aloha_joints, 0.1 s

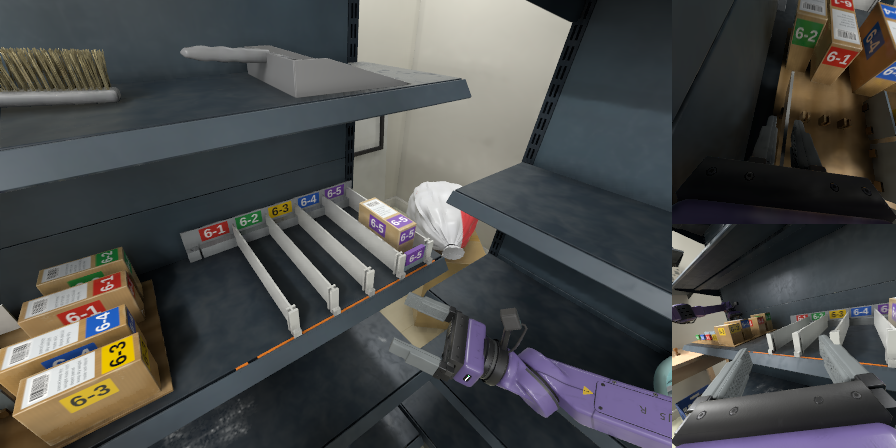R joints 90 76 64 122 56 -40 38, 472 -118 967, 40 90 15, 91 -41 1, 94. L joints 96 75 90 27 82 132 -146, 453 663 968, 38 -60 -71, -84 -54 0, 23. Torso joints 665. Base. Head 0 34. Camera 138 1 1399, 82 0 -57, 0 -100 0
[1.683, 1.307, 1.578, 0.467, 1.423, 2.296, -2.550, 0.24, 1.570, 1.328, 1.117, 2.137, 0.972, -0.700, 0.663, 1.00, 0.665, 0.000, 0.000, 0.000, 0.001, 0.602]

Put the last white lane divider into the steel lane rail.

[1.653, 1.316, 1.585, 0.478, 1.456, 2.268, -2.539, 0.24, 1.569, 1.328, 1.117, 2.138, 0.972, -0.700, 0.663, 1.00, 0.665, 0.000, 0.000, 0.000, 0.000, 0.601]
